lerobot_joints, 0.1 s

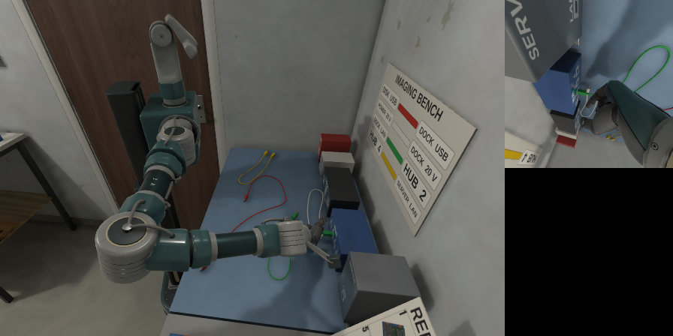R joints 86 102 -101 111 -53 42 -55, 462 -348 939, 72 69 -8, -9 -2 -100, 11, tips 15 29 125, 15 66 125, 7 44 70, -10 39 64, -22 39 58. Torso joints 638. Base. Camera 198 -812 1509, 10 80 -59, 99 -13 -1
{"j1.pos": 86.4, "j2.pos": 101.5, "j3.pos": -100.8, "j4.pos": 111.3, "j5.pos": -53.4, "j6.pos": 41.6, "j7.pos": -55.1, "grip.pos": 12, "thumb_x.pos": 14.5, "thumb_y.pos": 28.8, "thumb_z.pos": 124.6, "index_x.pos": 15.3, "index_y.pos": 66.0, "index_z.pos": 125.2, "middle_x.pos": 6.7, "middle_y.pos": 44.0, "middle_z.pos": 69.7, "ring_x.pos": -9.7, "ring_y.pos": 39.3, "ring_z.pos": 63.7, "little_x.pos": -21.7, "little_y.pos": 39.3, "little_z.pos": 58.1, "t1.pos": 637.8, "forward.pos": 0.0, "left.pos": 0.0, "turn_left.pos": 0.0}

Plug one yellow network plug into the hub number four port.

{"j1.pos": 86.6, "j2.pos": 101.5, "j3.pos": -100.3, "j4.pos": 111.3, "j5.pos": -53.3, "j6.pos": 42.1, "j7.pos": -54.8, "grip.pos": 11, "thumb_x.pos": 14.8, "thumb_y.pos": 28.9, "thumb_z.pos": 124.7, "index_x.pos": 15.3, "index_y.pos": 65.2, "index_z.pos": 125.0, "middle_x.pos": 6.6, "middle_y.pos": 44.1, "middle_z.pos": 71.1, "ring_x.pos": -9.7, "ring_y.pos": 39.3, "ring_z.pos": 65.7, "little_x.pos": -21.6, "little_y.pos": 39.3, "little_z.pos": 58.6, "t1.pos": 637.7, "forward.pos": 0.3, "left.pos": 0.0, "turn_left.pos": 0.0}
